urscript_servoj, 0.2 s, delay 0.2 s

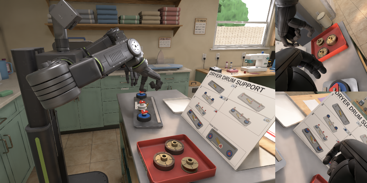R joints 123 81 -104 130 -100 73 -136, 441 -290 217, 0 0 -100, 99 12 0, 25, tips 13 13 91, 13 66 91, 5 36 62, -8 34 55, -18 33 50. L joints 121 12 -100 109 99 -44 31, 378 -140 222, 0 0 -100, -34 94 0, 39, tips 13 -14 104, 20 -65 106, 5 -65 105, -8 -34 56, -18 -33 50. Torso joints 717. Base. Camera 257 -914 434, 19 93 -31, 98 -20 -1
servoj([2.1412, 1.4209, -1.8121, 2.2648, -1.7397, 1.2827, -2.3764]) # right
rq_move(175) # right
set_thumb([0.013, 0.013, 0.091]) # right
set_index([0.013, 0.066, 0.091]) # right
set_middle([0.005, 0.036, 0.062]) # right
set_ring([-0.008, 0.034, 0.055]) # right
set_little([-0.018, 0.033, 0.050]) # right
servoj([2.1050, 0.2085, -1.7523, 1.9072, 1.7279, -0.7681, 0.5382]) # left
rq_move(132) # left
set_thumb([0.013, -0.014, 0.104]) # left
set_index([0.020, -0.065, 0.106]) # left
set_middle([0.005, -0.065, 0.105]) # left
set_ring([-0.008, -0.034, 0.056]) # left
set_little([-0.018, -0.033, 0.050]) # left
set_torso([0.717])
set_base([0.000, 0.000, 0.0000])

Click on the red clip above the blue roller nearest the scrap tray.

halt
